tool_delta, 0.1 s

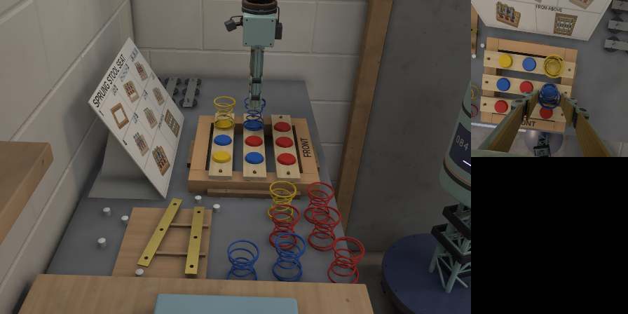R 68 575 1190, 0 100 0, 2 0 100, 60. Base. Camera 1575, 1 55 84, 100 -2 0

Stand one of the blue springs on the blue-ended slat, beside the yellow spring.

R500500502500500500496 B500500500
